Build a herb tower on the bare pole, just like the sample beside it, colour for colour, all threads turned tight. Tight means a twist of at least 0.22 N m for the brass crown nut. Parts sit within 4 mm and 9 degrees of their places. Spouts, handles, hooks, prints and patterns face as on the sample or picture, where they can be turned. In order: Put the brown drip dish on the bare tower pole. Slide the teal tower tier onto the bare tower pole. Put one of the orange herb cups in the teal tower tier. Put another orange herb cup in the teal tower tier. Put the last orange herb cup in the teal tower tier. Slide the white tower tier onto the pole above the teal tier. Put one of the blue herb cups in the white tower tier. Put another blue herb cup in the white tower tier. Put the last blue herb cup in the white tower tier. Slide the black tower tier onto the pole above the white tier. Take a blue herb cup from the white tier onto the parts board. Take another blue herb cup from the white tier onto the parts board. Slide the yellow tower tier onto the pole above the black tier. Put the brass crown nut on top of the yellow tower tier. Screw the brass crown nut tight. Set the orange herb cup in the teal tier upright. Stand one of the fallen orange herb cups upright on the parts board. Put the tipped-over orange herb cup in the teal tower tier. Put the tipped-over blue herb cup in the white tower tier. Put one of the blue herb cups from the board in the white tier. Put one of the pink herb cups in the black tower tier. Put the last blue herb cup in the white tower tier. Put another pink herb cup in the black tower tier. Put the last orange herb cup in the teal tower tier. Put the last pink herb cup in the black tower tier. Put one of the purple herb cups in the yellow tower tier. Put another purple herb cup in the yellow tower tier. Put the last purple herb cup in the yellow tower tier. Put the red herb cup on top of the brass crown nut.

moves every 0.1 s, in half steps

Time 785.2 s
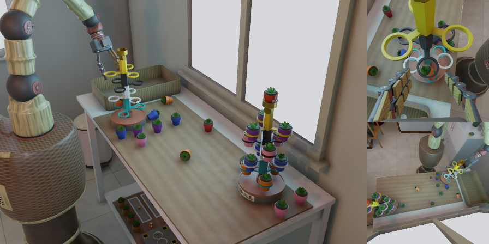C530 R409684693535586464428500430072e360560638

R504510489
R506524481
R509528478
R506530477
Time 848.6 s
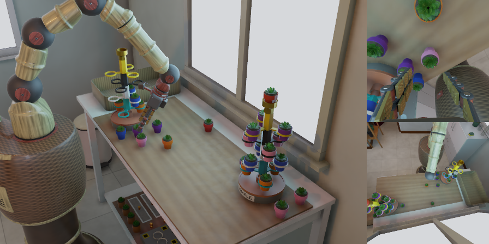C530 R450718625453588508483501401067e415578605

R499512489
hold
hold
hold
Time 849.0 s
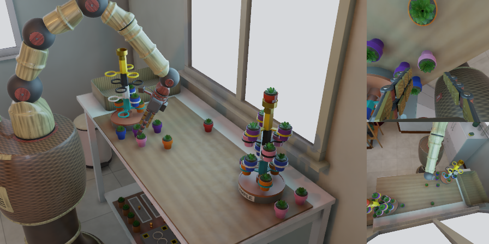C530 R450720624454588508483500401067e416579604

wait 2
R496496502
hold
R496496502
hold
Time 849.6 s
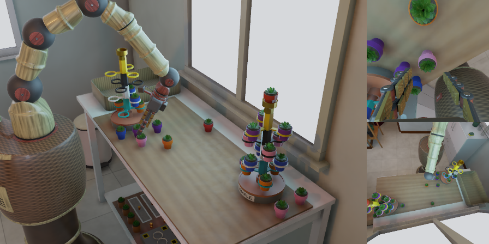C530 R450720624454588508483500401067e416579605

hold
R497506499
R497520499
R496540500
R494550501500500500493
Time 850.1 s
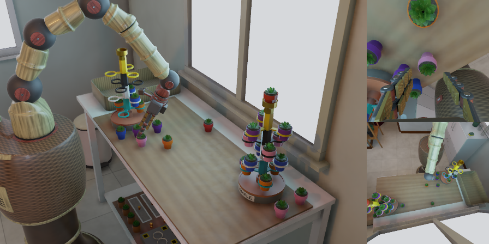C530 R450724624454588508483500401067e418581605

R493544499
R493528499
R496512500
hold
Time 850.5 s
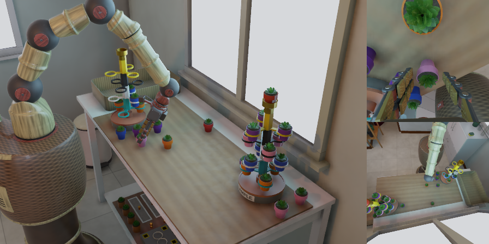C530 R449731624454588508483500401060e421586606

R497496499
R497496499500500500485
hold
hold
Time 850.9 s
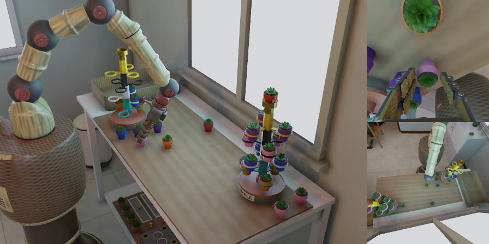C530 R449731624454588508483500401049e421586606

hold
hold
hold
R501484502500500500497
R504468505
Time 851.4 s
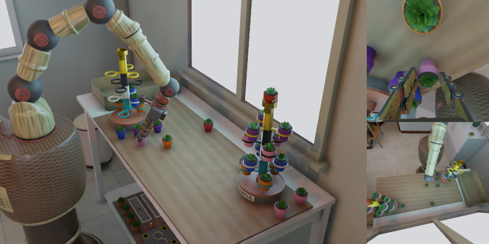C530 R450730625453588508483500401047e421585606

R519442515
R532422529500498500500
R549406545
R560402555499496503500
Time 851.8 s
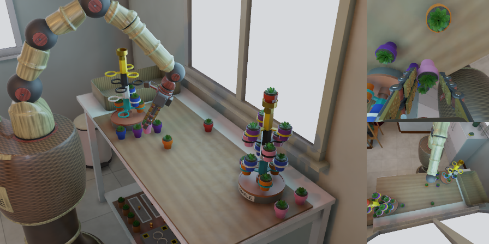C530 R457714631454588507484500401046e417580607

R568402562500496504500
R568402565500496504500
R565402568502494504500
R559402569502492504500
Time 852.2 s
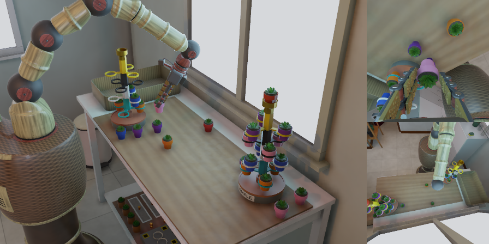C530 R471695645451587505488499401046e419580613

R542408566501490506500
R518418565500488509500
R486432571500482513500
R457444581500478513500
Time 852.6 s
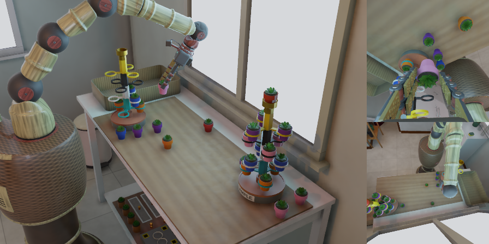C530 R474679659445583499499499400046e421583620

R432458593500476513500
R416468597500478513500
R420478591500482513500
R431486578499486512500
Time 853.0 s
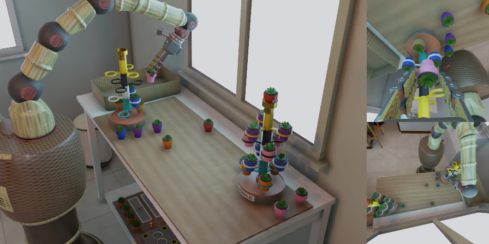C530 R459674678439578490514498401046e417583632

R453494554499490507500
R469498533500494504500
R485498514
hold
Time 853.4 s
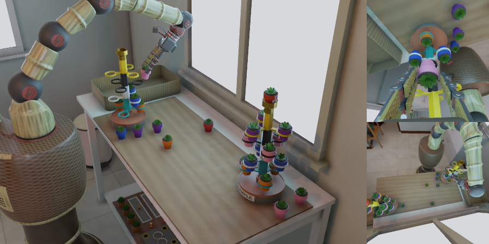C530 R453674684437577487518498402046e415585637

hold
hold
hold
R482506495
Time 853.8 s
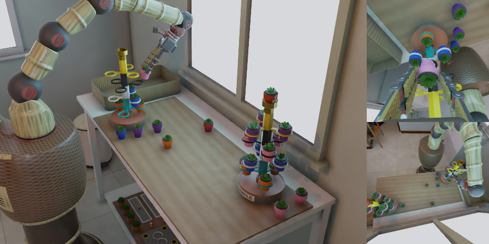C530 R453674684437577487518498402046e415585637

R467512492501500502500
R460512491
R464504491
R474504493
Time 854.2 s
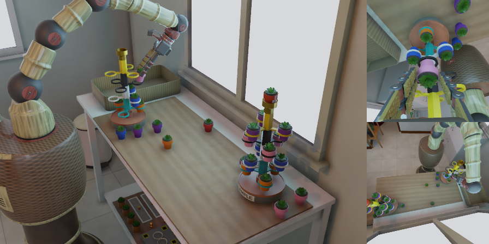C530 R446677682436576488518499402046e412582636

R485504496
R490512498
R490518498
R489518496502500495500
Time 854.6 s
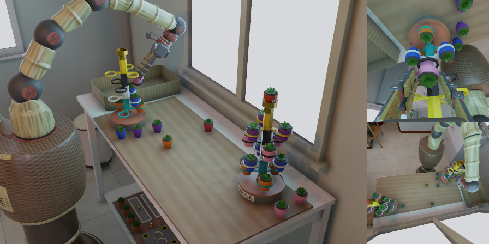C530 R445680682436576488518499402046e411582636

R489514496504500489500
R488510495505500482500
R487510495505500478500
R487508497506500475500
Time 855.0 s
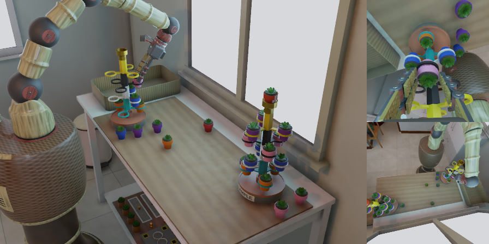C530 R443683681447584490518500402046e406577634

R491508500505500478514
hold
R497500499
R499498498502500499500
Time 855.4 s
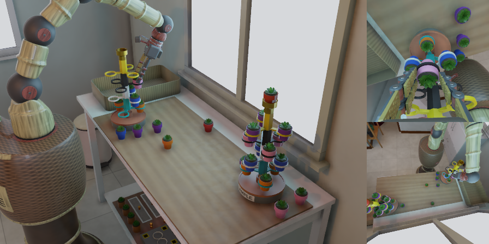C530 R442685682453588492517500402047e401573632

hold
hold
hold
hold
hold
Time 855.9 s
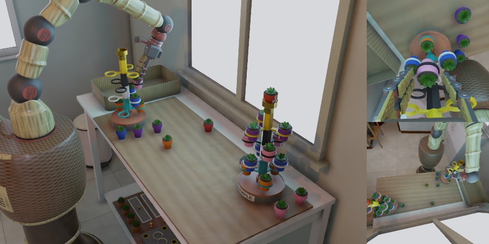C530 R442684681453588492517501402061e401572632

hold
R507486501
R520474504
R539454507501498497500
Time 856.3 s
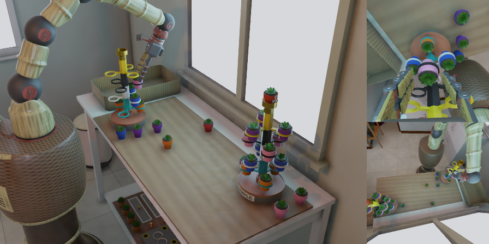C530 R445681682454588492518501402061e401572632

R550444507499498494500
R547446499501496488500
R530462488503492483503
R515474472506488472500
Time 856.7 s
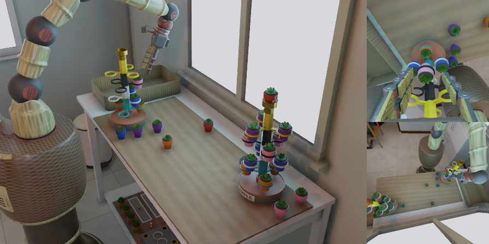C530 R454673682462592492522500402061e401571630

R508480462509484460500
R504484458510482457500
R507486461510484462500
R524492459508488471500
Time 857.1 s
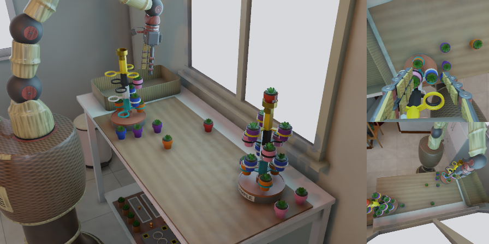C530 R455670674486599496531500405064e387560621

R541494457505492482500
R543496461503496492500
R532498471
R516498483499500498500
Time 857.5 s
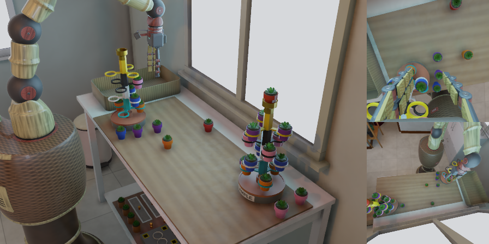C530 R463670667494600498535500406064e386559617

hold
hold
hold
hold
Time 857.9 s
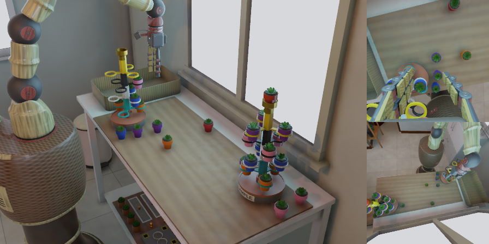C530 R463670666495600498535499406064e386559617

hold
B498498500
B494494500
B487487500
B480480500
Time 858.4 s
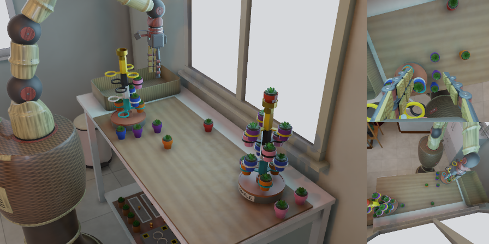C530 R464670665495600497535499406064e386559613

B473473500
B468468500
B463463500
B460460500
